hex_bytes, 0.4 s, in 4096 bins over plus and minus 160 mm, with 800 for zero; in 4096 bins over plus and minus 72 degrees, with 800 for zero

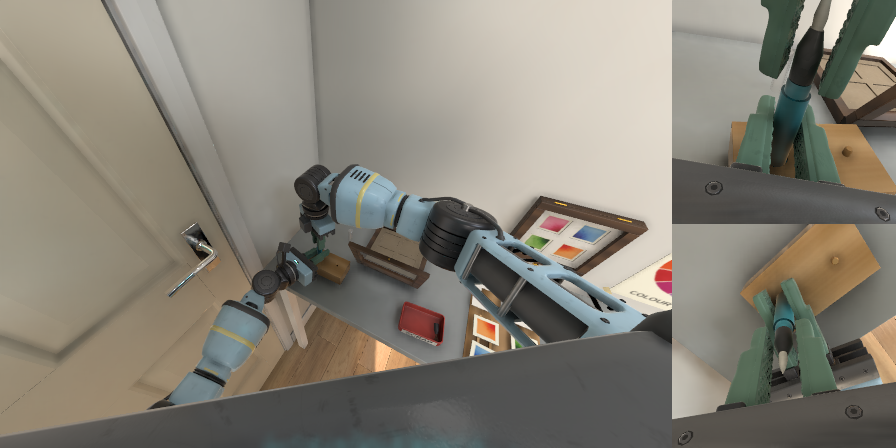R -52 509 433, -1 100 0, 55 0 -83, 19. L -41 563 443, 68 18 71, 72 -2 -69, 16. Base. Head -8 45. Camera 629, 0 71 71, 100 0 0

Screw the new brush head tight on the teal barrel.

7FF8008008018073D4EF2800800800800800800EC7800800800800800
